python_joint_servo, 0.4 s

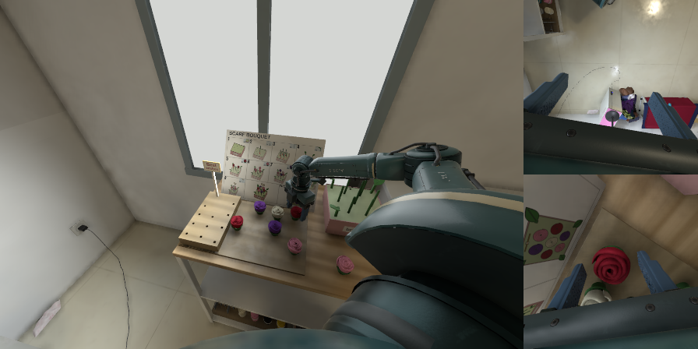R joints 61 72 -85 90 -99 68 114, 418 -443 50, 0 0 -100, -100 7 0, 71. L joints 121 87 -89 133 115 -112 79, 268 337 359, 0 -1 -100, -48 88 -1, 110. Torso joints 414. Base. Head -36 37. Camera 100 -51 596, 65 -46 -60, -58 -81 0
right.servo_j([1.070, 1.258, -1.487, 1.579, -1.736, 1.179, 1.993])
right.gripper.move(0.071)
left.servo_j([2.118, 1.527, -1.554, 2.317, 2.000, -1.952, 1.372])
left.gripper.move(0.110)
torso.move(0.414)
base.move(0.000, 0.000, 0.000)
head.move(-0.621, 0.647)

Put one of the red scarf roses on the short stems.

right.servo_j([1.070, 1.258, -1.487, 1.578, -1.736, 1.179, 1.993])
right.gripper.move(0.042)
